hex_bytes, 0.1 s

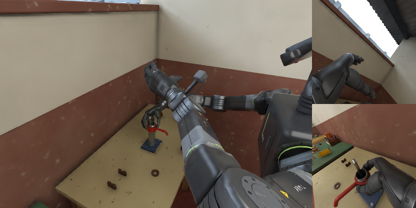R -15 588 795, 1 65 -76, -100 2 0, 47, tips 16 15 125, 24 75 125, 6 77 125, -10 41 57, -22 41 51. L 39 206 619, 17 2 99, 91 38 -16, 96, tips 15 12 123, 21 -106 124, 4 -106 125, -13 -107 122, -28 -104 102. Base. Camera 724, 1 49 87, 100 -2 0

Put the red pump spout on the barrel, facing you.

80680080780D80A7EDAA1800800800800800800800800800800800800800800800800800800800800800000800800800800800800800800800800800800800800800800800800
